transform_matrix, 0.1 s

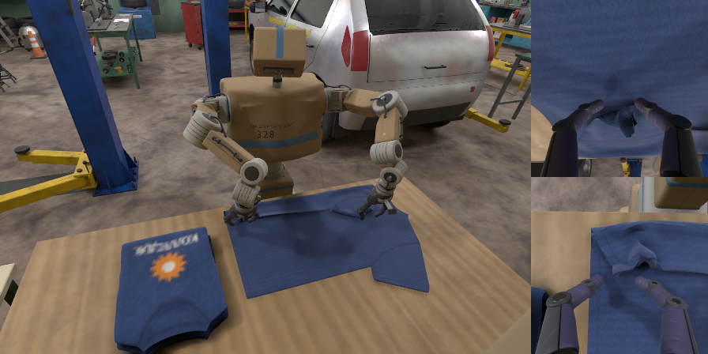R 372 -222 812, -42 0 -91, 0 100 0, 45, tips 0 -31 146, 0 31 146. L 458 252 813, -19 0 -98, 0 -100 0, 45, tips 0 31 146, 0 -30 147. Base. Camera 1132 -355 1574, -78 22 -59, 26 96 2
right matrix: -0.906 0.001 -0.423 0.372 0.001 1.000 -0.001 -0.222 0.423 -0.001 -0.906 0.812; gripper: 0.045; thumb: 0.000 -0.031 0.146; index: 0.000 0.031 0.146
left matrix: 0.983 0.000 -0.186 0.458 0.001 -1.000 0.003 0.252 -0.186 -0.003 -0.983 0.813; gripper: 0.045; thumb: 0.000 0.031 0.146; index: 0.000 -0.030 0.147
base: 0.000 0.000 0.000

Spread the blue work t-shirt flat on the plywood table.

right matrix: -0.940 0.001 -0.341 0.384 -0.001 1.000 0.004 -0.225 0.341 0.004 -0.940 0.814
left matrix: 0.995 0.001 -0.099 0.472 0.001 -1.000 0.008 0.252 -0.099 -0.008 -0.995 0.814; index: 0.000 -0.030 0.146
